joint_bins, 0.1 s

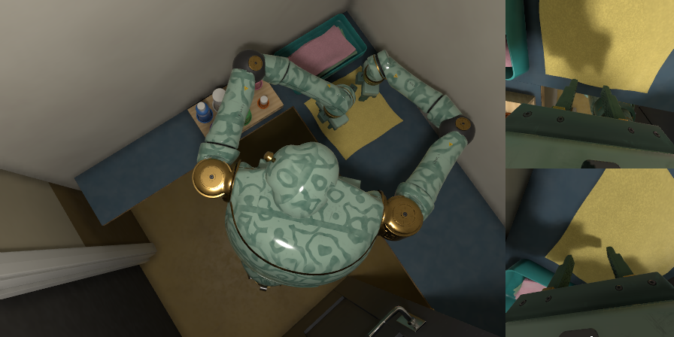R joints 91 31 -97 88 -125 93 -68, 531 -154 46, 0 1 -100, -99 -14 0, 61. L joints 104 0 -112 97 115 -81 74, 393 -51 61, 0 1 -100, -70 -72 -1, 45. Torso joints 287. Base. Camera -47 118 1472, 15 3 -99, 22 -98 1

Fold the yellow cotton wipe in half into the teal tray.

129 130 126 129 130 126 115 135 127 126 128 125 126 129 129 103 128 128 128 128
